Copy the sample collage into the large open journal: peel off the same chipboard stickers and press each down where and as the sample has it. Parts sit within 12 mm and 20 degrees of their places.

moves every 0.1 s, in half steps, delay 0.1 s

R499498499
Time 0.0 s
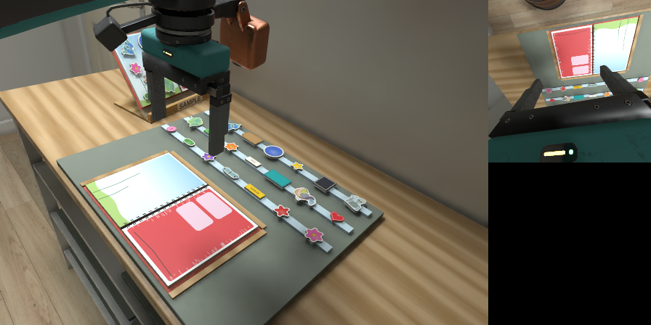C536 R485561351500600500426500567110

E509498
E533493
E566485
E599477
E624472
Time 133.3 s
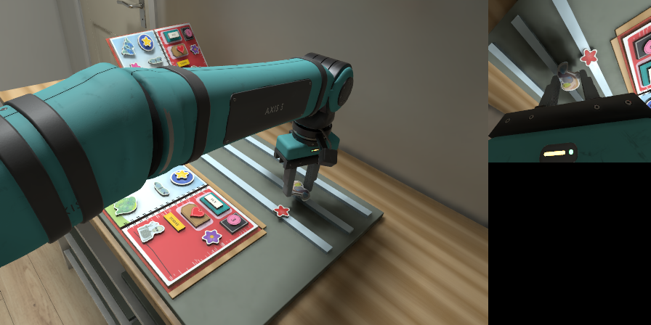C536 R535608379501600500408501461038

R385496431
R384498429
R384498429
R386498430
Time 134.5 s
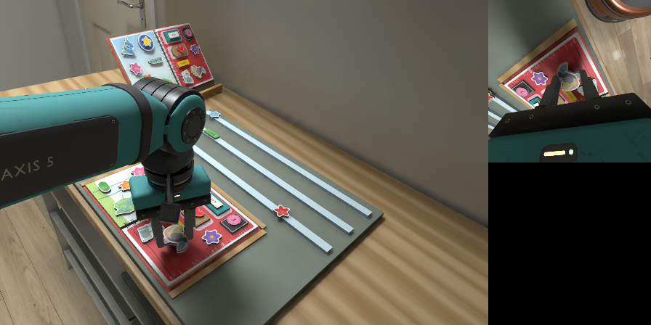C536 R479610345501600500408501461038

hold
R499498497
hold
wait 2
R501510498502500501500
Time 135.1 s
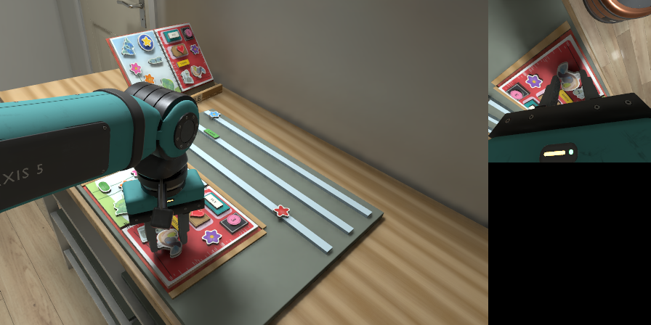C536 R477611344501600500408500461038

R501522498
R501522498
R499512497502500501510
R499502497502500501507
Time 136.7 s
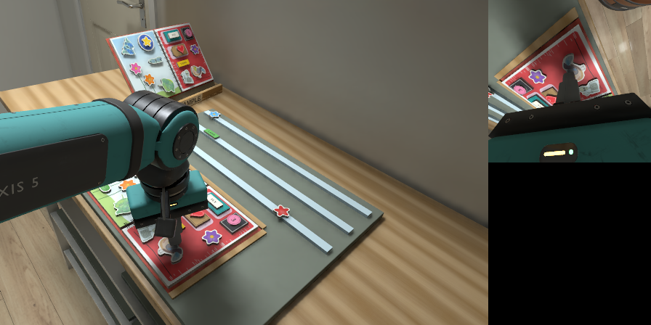C536 R479613347504599509408507461000

R498506499
R498506499
R498506499
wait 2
R498488499
R498470499499500502500
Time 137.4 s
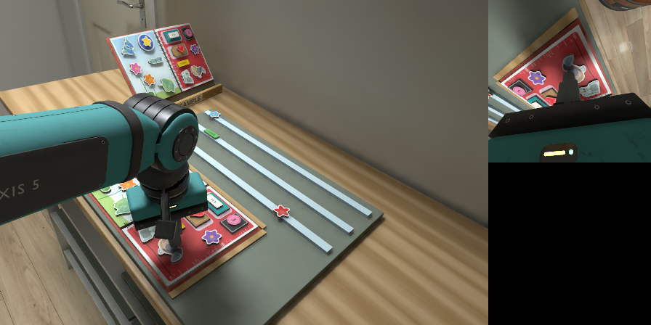C536 R479614347504599509408507461000

R495452497491500504500
R491440495483500506540
R483430502485500507540
R473414509491500505540
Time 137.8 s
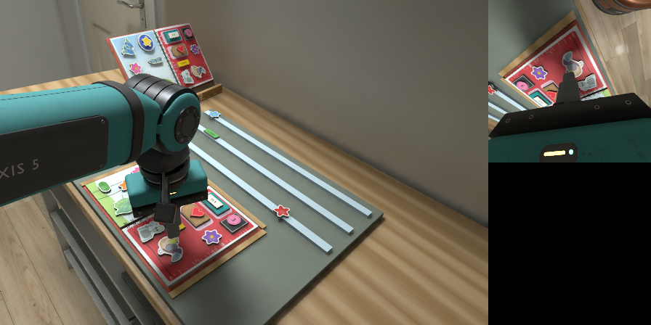C536 R478605347501600503408502461010

R462394516497500501540
R454380521500500500540
R447374527500500500540
R442376529500500500530
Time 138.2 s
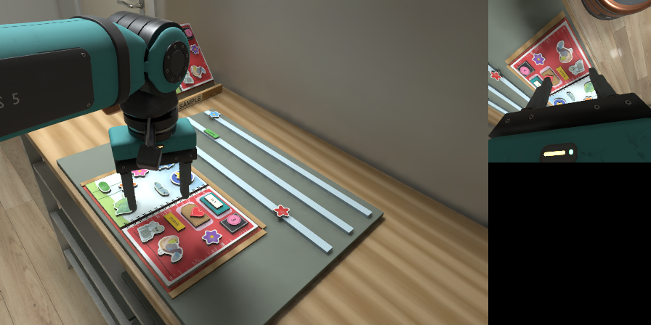C536 R471586351500600501408500461090

R442384529
R442396528
R453420523
R464446517
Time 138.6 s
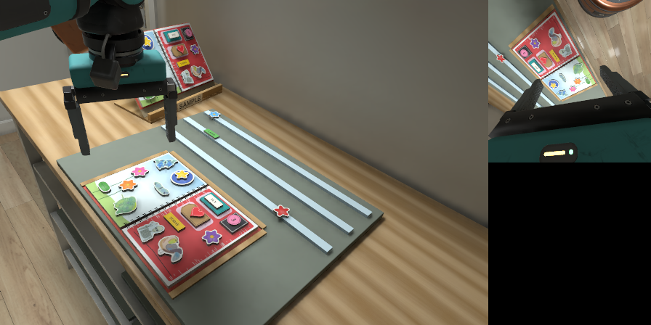C536 R461565356501600500408501461110

R481472509
hold
hold
hold
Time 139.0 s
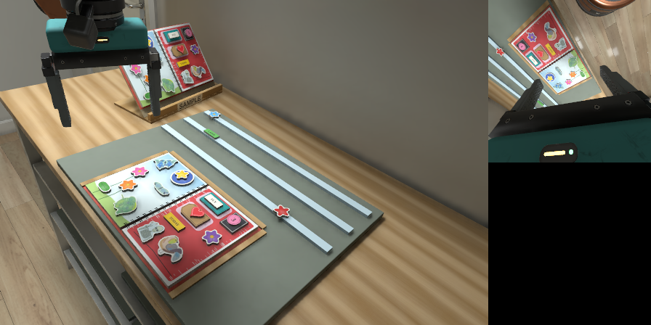C536 R458561358500600500408500461110

hold
hold
R500498496
hold
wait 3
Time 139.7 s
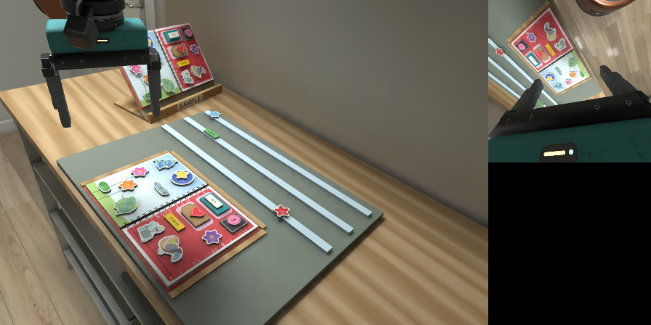C536 R458561358500600500408500461110

hold
hold
hold
hold
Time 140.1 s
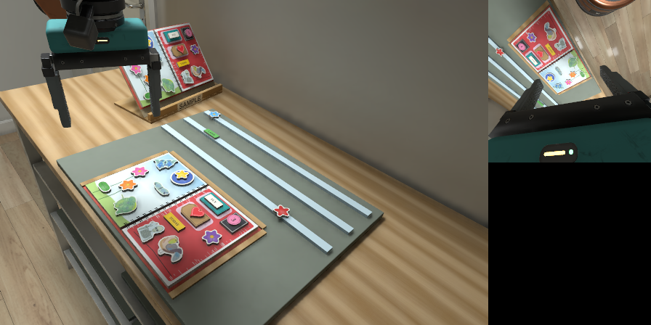C536 R458561358500600500408500461110

hold
hold
hold
hold
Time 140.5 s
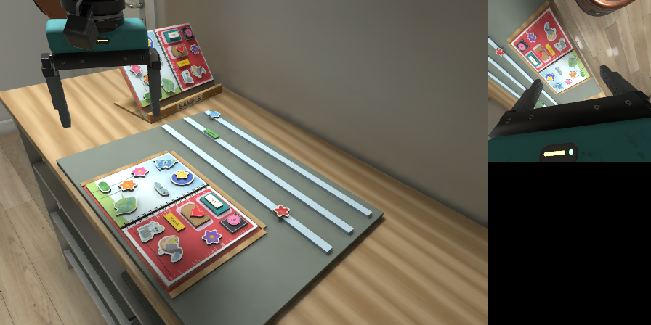C536 R458561358500600500408500461110

done
